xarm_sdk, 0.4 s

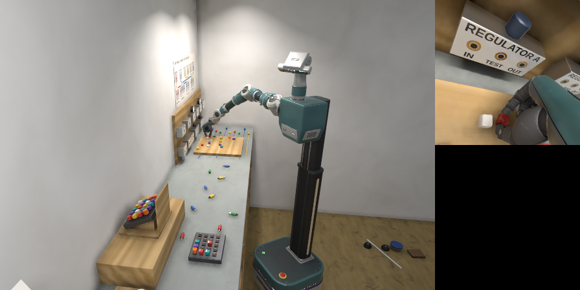R 238 -817 36, -1 1 -100, 53 -85 -1, 7, tips 15 30 125, 16 60 126, 6 44 74, -10 40 66, -21 39 59. Base. Camera 1078 1205 866, -38 -84 -39, -91 42 0
arm.set_servo_cartesian([237.5, -817.3, 35.8, -179.5, 0.1, 32.3])
arm.set_gripper_position(58)
arm.move_thumb(14.8, 30.4, 124.7)
arm.move_index(15.6, 60.4, 126.1)
arm.move_middle(6.3, 43.6, 74.2)
arm.move_ring(-10.1, 40.0, 65.7)
arm.move_little(-21.5, 39.3, 59.4)
base.move(0.0, 0.0, 0.0)

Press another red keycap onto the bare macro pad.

arm.set_servo_cartesian([237.7, -816.9, 38.7, -179.5, 0.1, 32.3])
arm.set_gripper_position(0)
arm.move_thumb(16.8, 49.5, 118.5)
arm.move_index(18.6, 42.8, 119.9)
arm.move_middle(6.3, 43.7, 69.4)
arm.move_ring(-10.0, 40.0, 61.2)
arm.move_little(-21.0, 39.3, 56.4)
